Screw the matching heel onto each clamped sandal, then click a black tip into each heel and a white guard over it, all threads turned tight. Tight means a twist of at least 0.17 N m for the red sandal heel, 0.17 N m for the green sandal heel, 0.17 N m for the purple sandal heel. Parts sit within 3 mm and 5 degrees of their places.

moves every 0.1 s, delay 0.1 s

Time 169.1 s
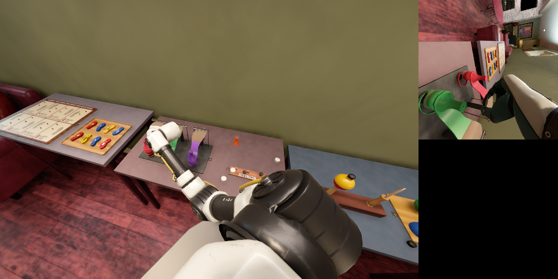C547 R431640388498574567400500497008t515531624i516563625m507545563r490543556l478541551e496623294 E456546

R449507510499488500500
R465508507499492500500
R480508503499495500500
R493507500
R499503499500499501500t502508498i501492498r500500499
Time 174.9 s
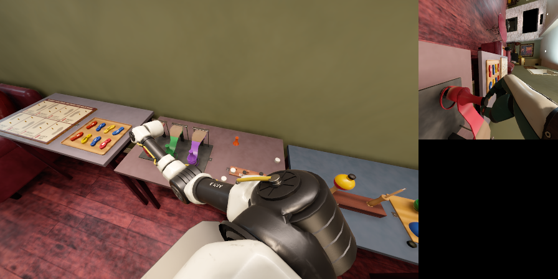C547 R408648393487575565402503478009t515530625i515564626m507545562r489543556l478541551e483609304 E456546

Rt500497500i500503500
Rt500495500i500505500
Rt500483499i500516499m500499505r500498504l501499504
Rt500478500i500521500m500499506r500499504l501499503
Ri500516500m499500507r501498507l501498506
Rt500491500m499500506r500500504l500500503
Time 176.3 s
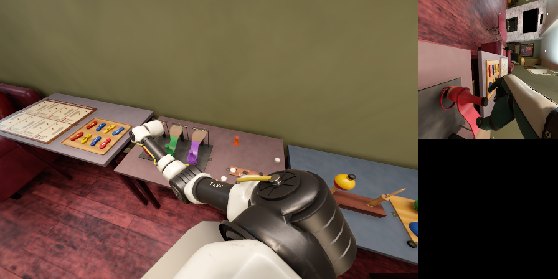C547 R408648393487575565402503478045t515506624i515587626m506544574r490541566l479539560e483609304 E456546

R504502507
R505503508500500502500
R505505508
R506505507500500501500
R505505503500500501500
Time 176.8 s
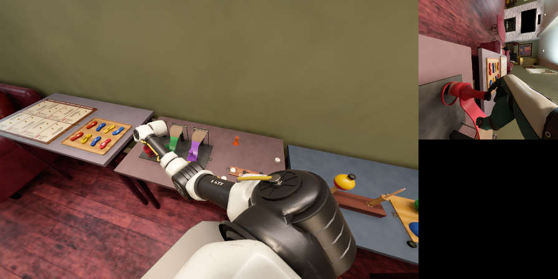C547 R410651397486574565402501478045t515506624i515587626m506544574r490540566l479539560e484608308 E456546

R504505501
R502507499
R501507499
R501508499
R501510498
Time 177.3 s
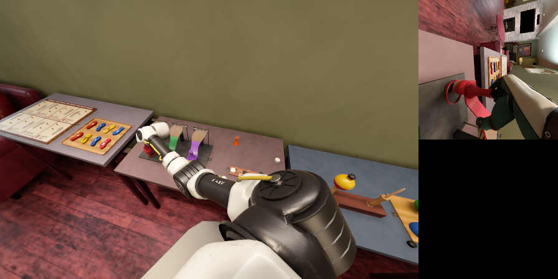C547 R411654398485574566402500478045t515506624i515587626m506544574r490540566l479539560e485608308 E456546

R502514498
R502517497
R503517496m500500502
R503515497
hold
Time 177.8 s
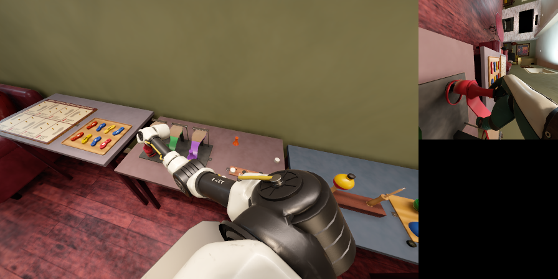C547 R410655399484573566402498478045t515506624i515587626m507544573r490540566l479539560e484608310 E456546

hold
Rm499499503
hold
Rm499499504
R502511497t500511500i500489500m500500502
R501504496
R499490496t500511500i500490500
R496470495t499508500i500495500m500500501
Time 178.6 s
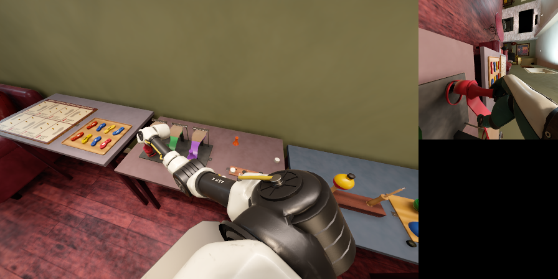C547 R411655399484574566402499478033t515514625i515579626m506544573r490540566l479539560e485608310 E456546

R505458493501503499500t499502500i500495500
R525463487501506500500t500502500
R545477482500509500500t501502499i501495499
R558485481500512500500t500502500i500499500
R566490480500516500500t500501500
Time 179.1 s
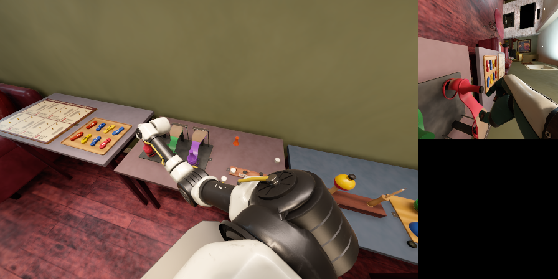C547 R419642394489574566401500484022t515520624i515572625m506544574r490540566l479539560e490616303 E456546

R571497479500518499500
R573500478500519499500
R573502479500520499500
R573504479500522500500
R573506480500523500500
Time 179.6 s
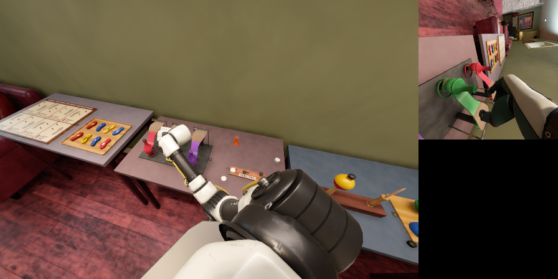C547 R455641383510574566401500516021t515521624i515572626m506544574r490540566l479539560e515632286 E456546

R573509480500523499500
R572510481500523499500
R572511482500524499500
R572513482500524499500
R572515482500524499500
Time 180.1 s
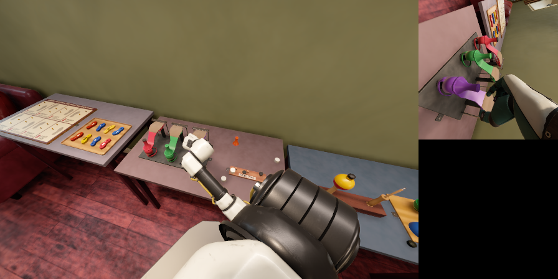C547 R486645375531575559412500548021t515521624i515572626m506544574r490540566l479539560e537634277 E456546

R571516483500524499500
R571517484500524499500
R571518484500523499500
R571520485500523499500
R571521485500522499500
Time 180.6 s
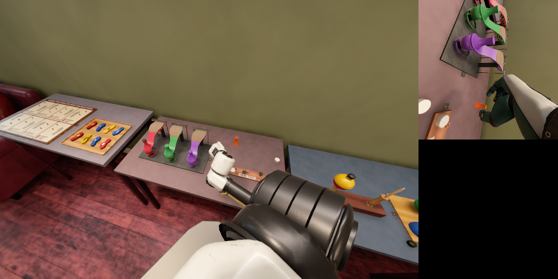C547 R521653366551575542437500577021t515521624i515572626m506544574r490540566l479539560e569624273 E456546

R571522486500521499500
R569523486500519500500
R567525487500518500500
R560525488500515500500
R553523490500513499500
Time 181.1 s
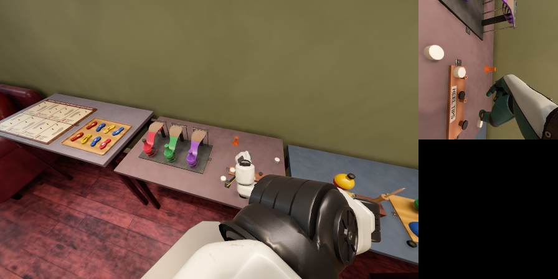C547 R558666357563575522467500594021t515521624i515572626m506544574r490540566l479539560e595597279 E456546

R537519493500509500500
R523514495500506500500
R510508497
hold
hold
